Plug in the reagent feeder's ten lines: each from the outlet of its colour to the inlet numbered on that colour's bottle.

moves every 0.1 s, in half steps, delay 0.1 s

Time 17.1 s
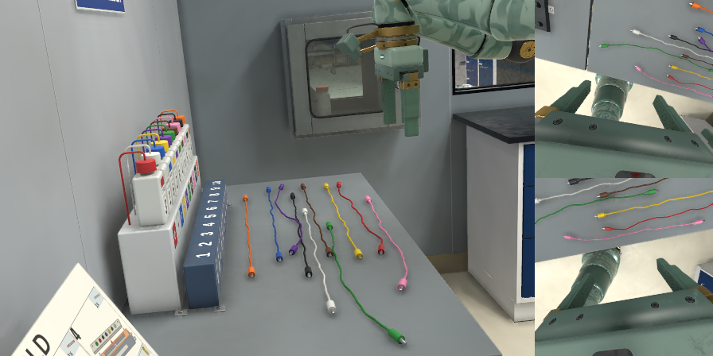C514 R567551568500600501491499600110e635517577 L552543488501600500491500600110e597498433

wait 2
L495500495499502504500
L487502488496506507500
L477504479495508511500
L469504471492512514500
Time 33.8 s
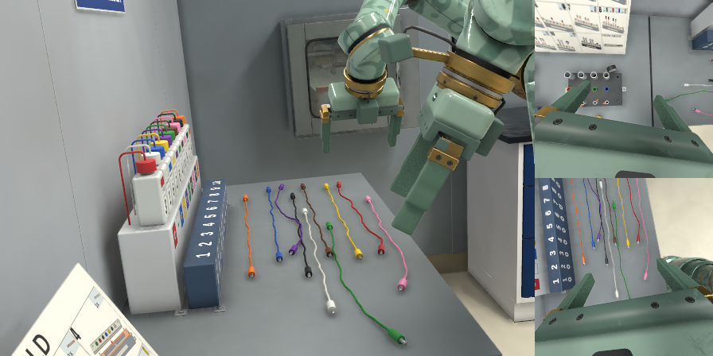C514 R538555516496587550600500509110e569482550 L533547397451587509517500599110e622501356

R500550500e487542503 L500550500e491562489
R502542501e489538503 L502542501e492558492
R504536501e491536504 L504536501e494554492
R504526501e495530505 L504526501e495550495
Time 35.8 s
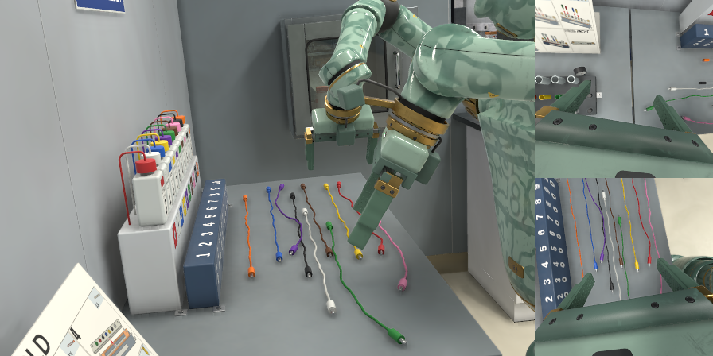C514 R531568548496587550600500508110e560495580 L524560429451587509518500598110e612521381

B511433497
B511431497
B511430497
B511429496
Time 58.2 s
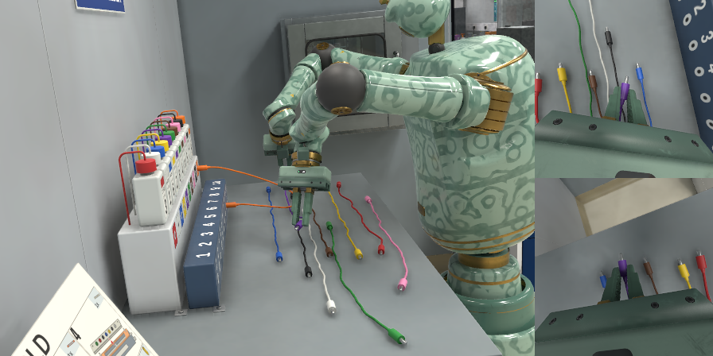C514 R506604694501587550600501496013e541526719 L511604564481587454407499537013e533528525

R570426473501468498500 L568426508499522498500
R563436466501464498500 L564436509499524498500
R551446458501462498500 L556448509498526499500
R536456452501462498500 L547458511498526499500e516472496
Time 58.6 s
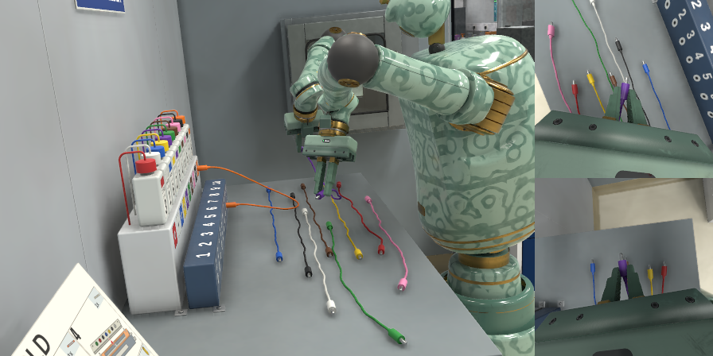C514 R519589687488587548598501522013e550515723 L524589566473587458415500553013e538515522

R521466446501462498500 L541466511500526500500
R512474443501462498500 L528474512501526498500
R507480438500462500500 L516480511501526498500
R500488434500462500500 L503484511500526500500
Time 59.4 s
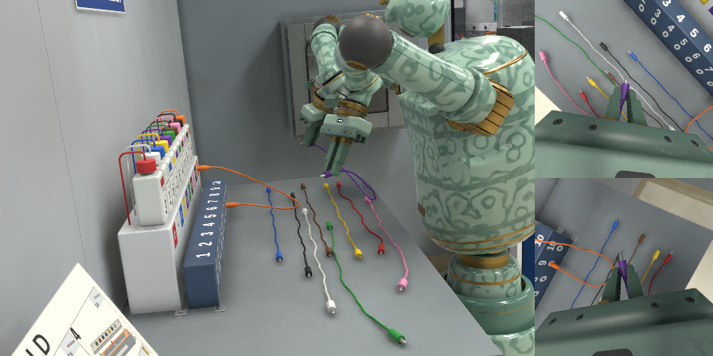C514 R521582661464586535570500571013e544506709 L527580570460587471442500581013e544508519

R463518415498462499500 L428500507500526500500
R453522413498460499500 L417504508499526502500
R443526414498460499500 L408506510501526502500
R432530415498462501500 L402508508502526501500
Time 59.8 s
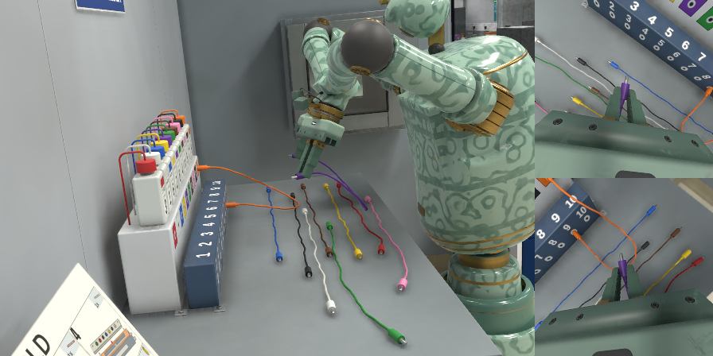C514 R512586643456587524547499588013e536507696 L511581572455587479459501591013e544510516

R425534417499462502500 L398508507502528501500
R423540425499462502500 L395510506499526502500
R420544437498462501500 L391512505499526502500
R421552455498464499500 L391514503501524502500
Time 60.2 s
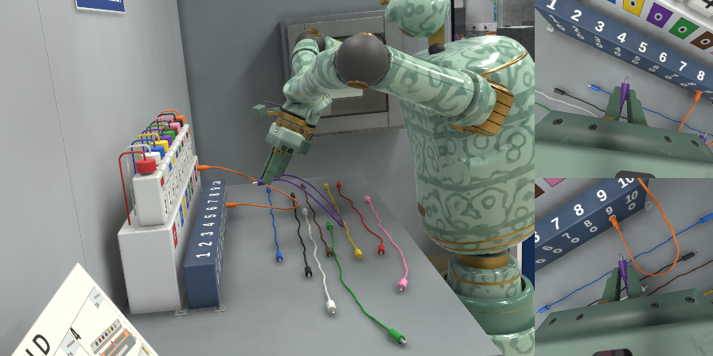C514 R496594626451587511521499598013e529514685 L488583574452587488477501597013e541515515

R420558474499468502500 L392518499501520502500
R425558488499474502500 L399518497501516502500
R431554495499482502500 L411516498499514502500
R445544497499488502500 L430510499500510500500
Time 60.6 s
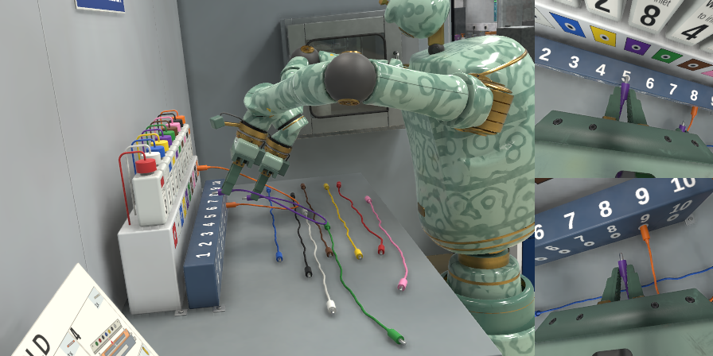C514 R480606620450587500500500600013e524525683 L466587574451587496491500600013e537523519

R459530499499492502500 L452508499
R473516501 L473504499
R487508503 L487500501501500502500
R495504503 L496500501
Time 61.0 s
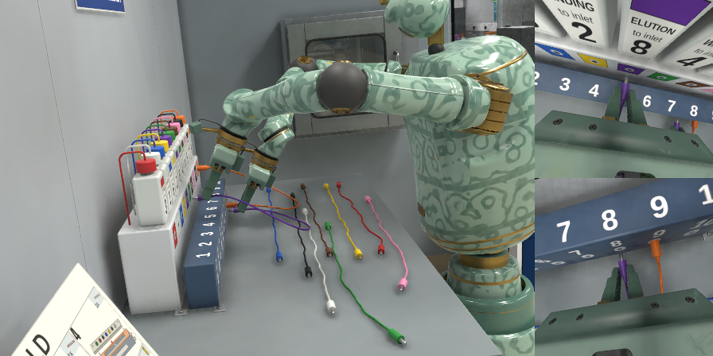C514 R472612619450586497495500600013e523532681 L456589573451587497494500600013e533527523

hold
hold
hold
hold
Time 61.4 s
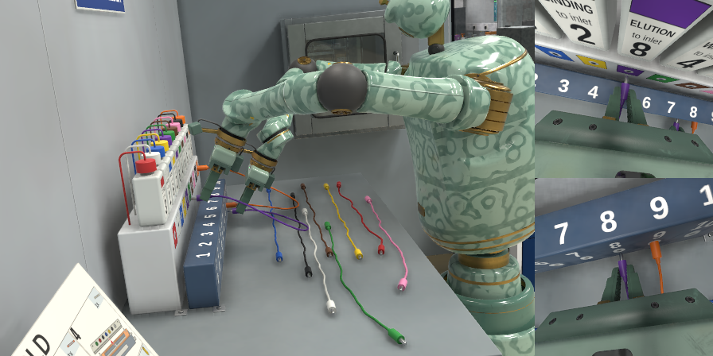C514 R471613620450586498495500600013e523533681 L456589573450587498494499600013e533528524

hold
hold
hold
R500498500501498498500 L496498501498502501500
R497498497 L492498500498504501500
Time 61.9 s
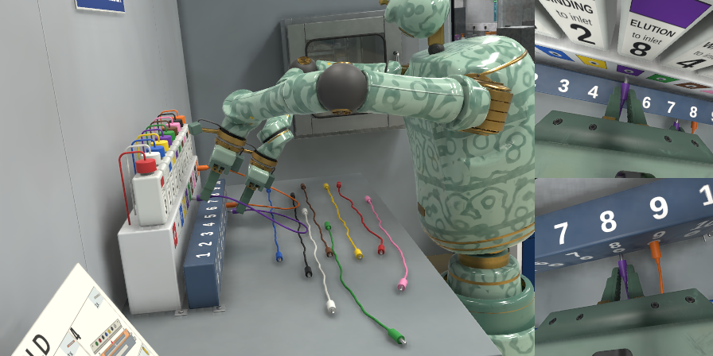C514 R471613620450587498495500600013e523533681 L456589573450587498495500600013e533528524

R492498498500498500500 L489498501
R490498499 L488498499
R488498499 L488498499
R488500499 L490498499
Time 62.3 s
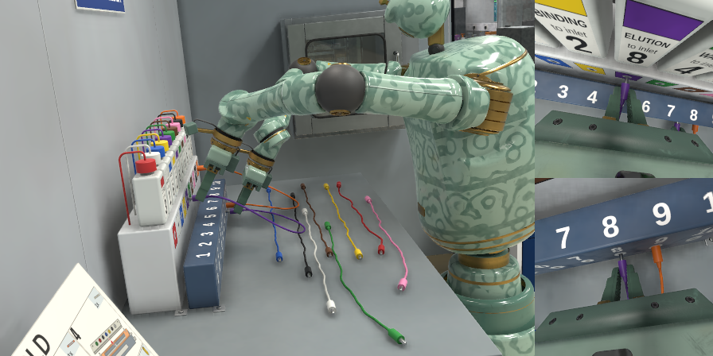C514 R470613619451587497494500600013e522533681 L453589573450586498496501600013e533528525

R492498500 L492498500
hold
hold
hold
R494498500499500502500 L494500500501500502500
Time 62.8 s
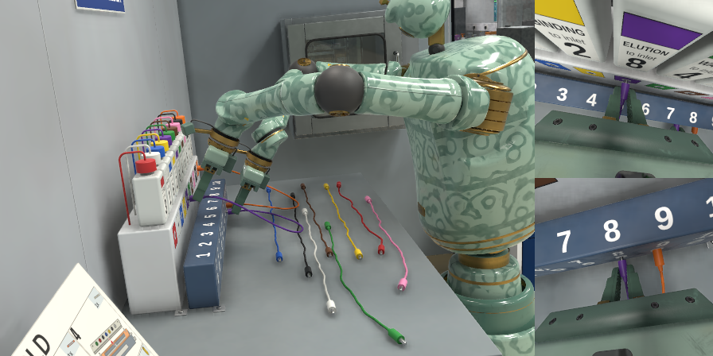C514 R468613619451587497494500600013e522534680 L452589573450587498496500600013e532529526

R488498499499500504500 L488500499501500504500
R484498500 L485500500
R480498499499500504500 L482500499499500504500
R477500500500500506500 L480500499
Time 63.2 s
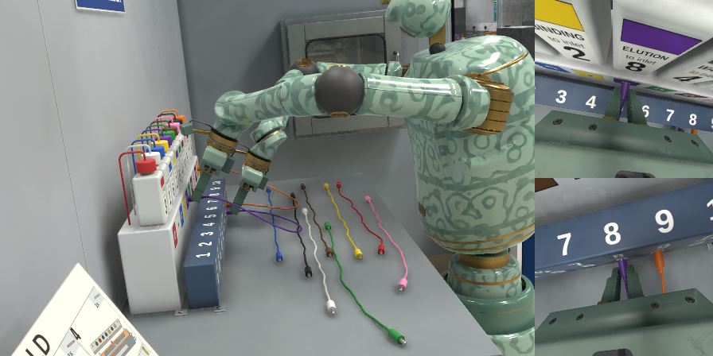C514 R467613619450587497494500600013e522534680 L451589573449586498496500600013e532529527

R480500499 L480500499
L478500498500500506500
R480498499
hold
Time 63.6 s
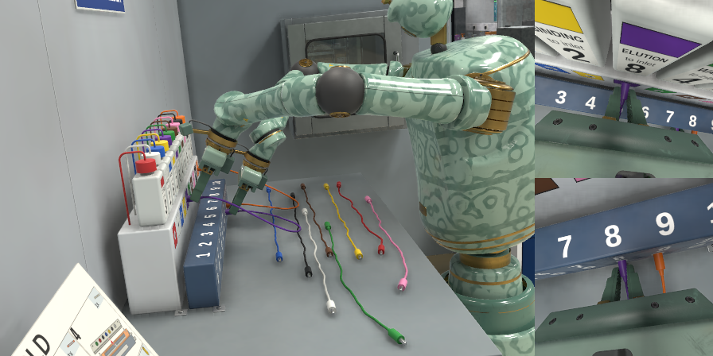C514 R467613619450586497494500600013e522535679 L450589573449586497495500600013e531530528

hold
R488498499499500504500 L488500499499502502500
R494498500 L494498498
R500498500498500501500 L500498500500502500500
R502498501498500499500 L502498501
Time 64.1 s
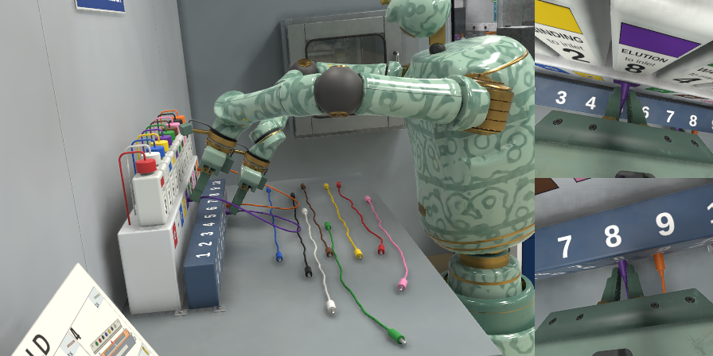C514 R467613619450586497494500600013e522534680 L450589573449586497496501600013e532529527

R504498501 L502498501500500500500
R502498501500500500513 L502498501500500500513
hold
hold
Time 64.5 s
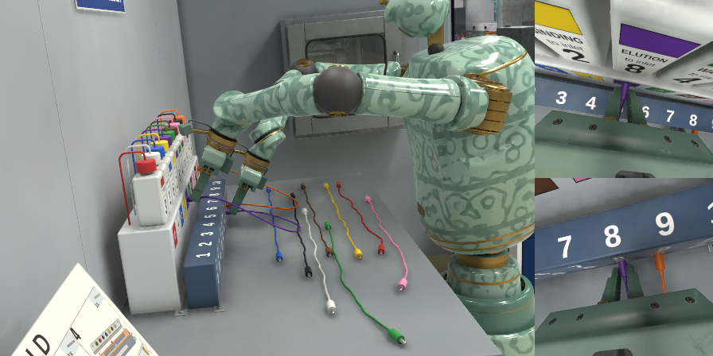C514 R467613619450587496493501600013e522534680 L450589573449586498496501600025e532529527

hold
hold
hold
R502496501 L504498501
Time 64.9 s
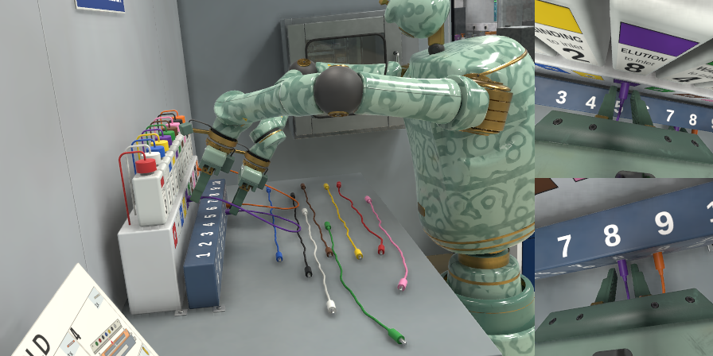C514 R467613619450587496494501600026e522534680 L451589573449586498496501600026e532529527

R508486500 L508488500
R518470503500502500500 L517474498500498500500
R533446509500508500500 L529462493500494500500
R543426516500512500500 L538456490500490500500
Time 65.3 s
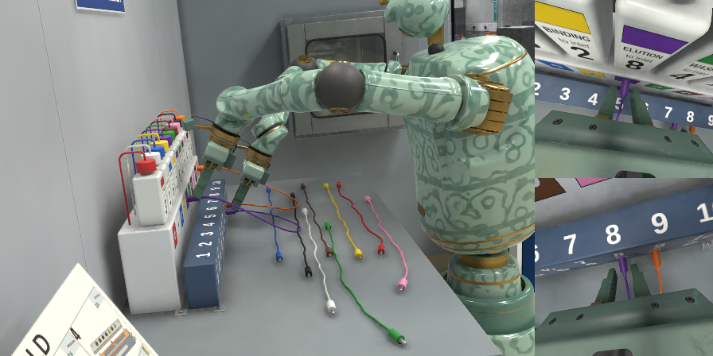C514 R470608620450587497495501600026e523532681 L453585573449586497495500600026e533527526

R552414523502516501500 L542462483500484500500
R555414527502522499500 L542472474500478500500
R551426535501528498500 L544484467500472500500
R547440540501534498500 L549490464501466498500e519482476
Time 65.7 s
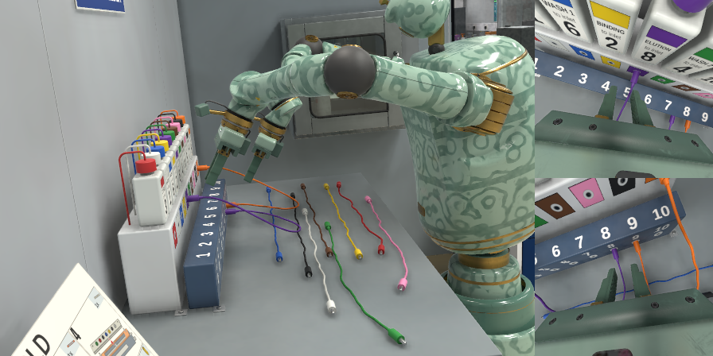C514 R480591625450587504508500600026e527518686 L462578568450586490482500598026e537520521

R542456545500538500500 L550496462501464498500e516486480
R535470545500538500500e515478514 L550502462500464500500e515488481
R529484545501538498500 L550506462500464500500
R527494545501538498500 L548508461500464500500
